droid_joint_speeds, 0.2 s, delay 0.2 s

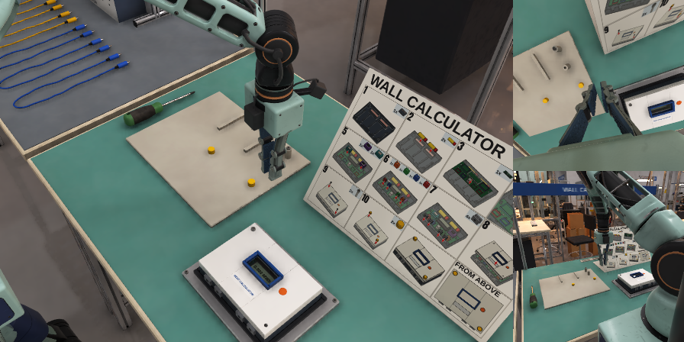R joints -17 52 -44 86 41 59 149, 584 -104 109, 0 0 -100, -11 -99 0, 13. Torso joints 424. Base. Camera 140 -582 790, 44 52 -73, 76 -65 0

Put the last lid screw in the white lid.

[0.12, 0.21, 0.18, -0.58, -0.11, 0.21, -0.33, 0.91, 0.000, 0.000, 0.000, 0.00]
